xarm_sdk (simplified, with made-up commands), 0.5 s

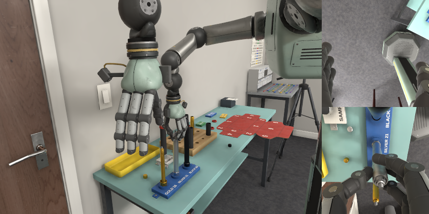R 469 -3 174, 0 -1 -100, -97 26 0, 17, tips 0 -12 143, 23 4 143, 0 23 148, -23 6 143. L 406 420 367, 0 0 -100, 0 -100 0, 126, tips 0 76 145, 23 -74 147, 0 -74 147, -23 -74 147. Base. Camera 241 795 524, 32 -91 -26, -95 -32 -4
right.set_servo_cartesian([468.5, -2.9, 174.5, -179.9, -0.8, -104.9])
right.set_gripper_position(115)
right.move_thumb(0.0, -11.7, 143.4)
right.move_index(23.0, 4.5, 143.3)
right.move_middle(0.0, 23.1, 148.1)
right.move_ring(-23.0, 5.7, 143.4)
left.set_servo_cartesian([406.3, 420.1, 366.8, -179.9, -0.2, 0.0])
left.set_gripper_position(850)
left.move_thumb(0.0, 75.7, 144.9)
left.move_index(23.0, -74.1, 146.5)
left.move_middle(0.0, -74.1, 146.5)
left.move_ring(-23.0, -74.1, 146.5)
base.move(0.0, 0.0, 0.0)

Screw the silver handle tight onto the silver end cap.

right.set_servo_cartesian([467.0, -4.9, 172.9, -179.1, -0.3, -172.0])
right.set_gripper_position(16)
right.move_thumb(0.0, -2.2, 139.1)
right.move_index(23.0, 4.7, 142.9)
right.move_middle(0.0, 2.0, 140.3)
right.move_ring(-23.0, 5.8, 142.9)
left.set_servo_cartesian([406.6, 420.0, 367.0, -179.8, -0.2, 0.0])
base.move(0.0, 0.1, 0.0)
